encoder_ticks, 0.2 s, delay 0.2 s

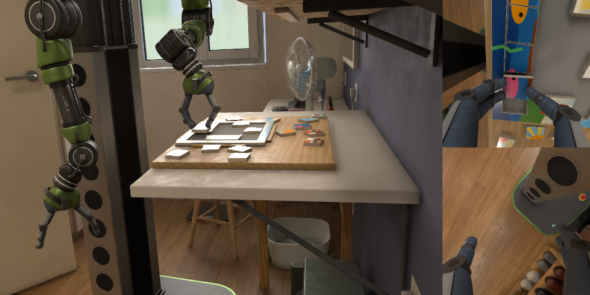R joints -8 -30 41 -25 -49 -19, -105 -266 669, -8 10 -99, 67 74 3, 126, tips 0 -75 146, 12 74 147, -12 74 147. L joints -81 -25 109 -39 -84 -87, 181 24 926, -1 0 -100, 99 14 -2, 31, tips 0 24 145, 12 -24 147, -12 -24 146. Torso joints 837. Base. Camera 669 -1126 1166, -34 91 -25, 94 33 -5
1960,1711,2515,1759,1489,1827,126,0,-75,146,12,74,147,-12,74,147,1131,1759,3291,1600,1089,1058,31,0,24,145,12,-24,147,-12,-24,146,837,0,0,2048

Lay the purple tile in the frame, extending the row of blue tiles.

1960,1711,2515,1758,1489,1827,126,0,-75,146,12,74,147,-12,74,147,1132,1759,3290,1604,1091,1056,16,0,8,140,12,-10,142,-12,-11,142,837,0,0,2048
